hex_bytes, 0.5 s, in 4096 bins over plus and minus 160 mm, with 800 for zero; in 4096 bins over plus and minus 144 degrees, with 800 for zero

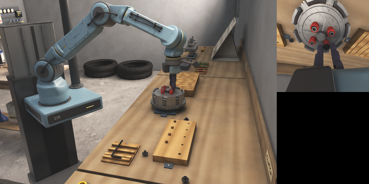R 129 354 1014, 0 100 0, -17 0 99, 18. Base. Camera 460, -2 35 94, 100 5 0

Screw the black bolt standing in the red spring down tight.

83080F801804800968FFF800800800
